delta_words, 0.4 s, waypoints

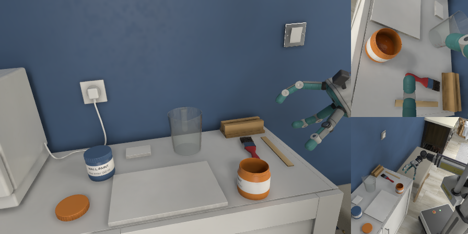R 265 253 548, -81 55 22, 12 -20 97, 109, tips 0 -98 139, 48 28 147, -30 17 147. Camera 461, -3 38 92, 100 8 0

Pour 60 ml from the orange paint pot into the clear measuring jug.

R down 46 away 1 tipleft 1 close 1t500500500i500500500m500500500
